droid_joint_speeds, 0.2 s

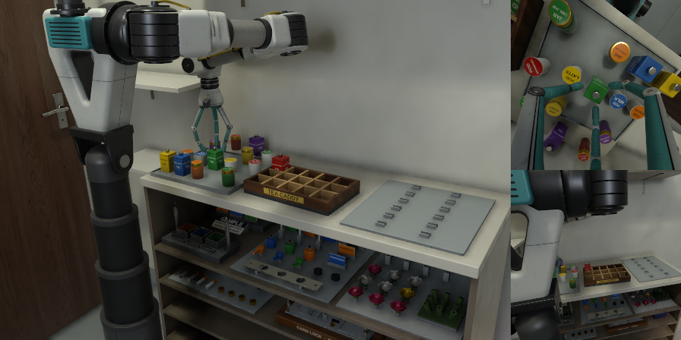R joints 86 20 -106 110 80 -76 3, 481 35 85, 0 0 -100, 3 100 0, 57, tips 0 -35 199, 30 17 199, -30 17 199. Torso joints 500. Base. Camera -755 -974 604, 77 53 -36, 55 -83 -4

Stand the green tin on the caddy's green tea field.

[-0.05, -0.02, -0.03, -0.05, -0.06, 0.03, -0.01, 0.71, 0.000, 0.024, 0.000, -0.024, -0.013, 0.000, 0.020, -0.010, 0.000, 0.000, 0.000, 0.000, 0.00]
